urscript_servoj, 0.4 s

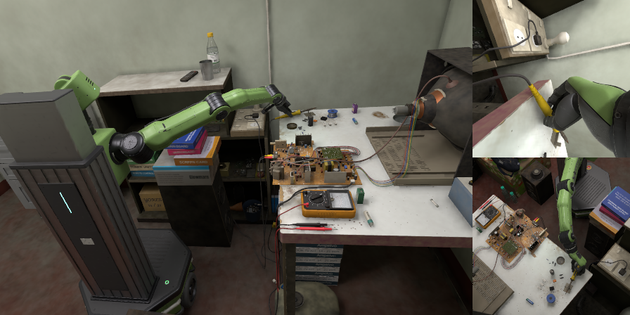R joints -53 122 34 33 85, 548 -753 769, 17 -62 -77, 96 27 0, 14, tips 15 32 125, 24 60 125, 6 61 126, -10 43 55. Torso joints 330. Camera -804 -710 1380, 83 16 -53, 12 -99 -10
servoj([-0.9263, 2.1242, 0.5993, 0.5701, 1.4907])
rq_move(219)
set_thumb([0.015, 0.032, 0.125])
set_index([0.024, 0.060, 0.125])
set_middle([0.006, 0.061, 0.126])
set_ring([-0.010, 0.043, 0.055])
set_torso([0.330])

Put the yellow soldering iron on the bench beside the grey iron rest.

servoj([-0.9308, 2.1180, 0.6152, 0.5472, 1.4806])
rq_move(255)
set_thumb([0.017, 0.042, 0.122])
set_index([0.023, 0.057, 0.124])
set_middle([0.006, 0.056, 0.124])
set_ring([-0.010, 0.042, 0.056])
